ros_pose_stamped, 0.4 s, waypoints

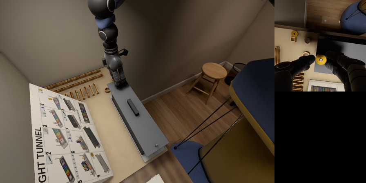R 598 -408 155, 1 0 -100, -44 90 0, 27, tips 0 -25 176, 15 24 178, -15 24 178. Base. Camera 549 94 663, -9 -62 -78, -99 13 1
pose: {position: {x: 0.5979, y: -0.4083, z: 0.1555}, orientation: {x: -0.227, y: 0.974, z: -0.001, w: 0.004}}
gripper: {position: 0.0266}
thumb: {thumb_x: 0.0000, thumb_y: -0.0250, thumb_z: 0.1763}
index: {index_x: 0.0152, index_y: 0.0239, index_z: 0.1781}
middle: {middle_x: -0.0152, middle_y: 0.0241, middle_z: 0.1784}
base: {forward: 0.0000, left: 0.0000, turn_left: 0.000}

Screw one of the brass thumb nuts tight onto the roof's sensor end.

pose: {position: {x: 0.6002, y: -0.4066, z: 0.1555}, orientation: {x: -0.585, y: 0.811, z: -0.006, w: 0.002}}
gripper: {position: 0.0274}
thumb: {thumb_x: 0.0000, thumb_y: -0.0257, thumb_z: 0.1765}
index: {index_x: 0.0152, index_y: 0.0240, index_z: 0.1780}
middle: {middle_x: -0.0152, middle_y: 0.0244, middle_z: 0.1783}
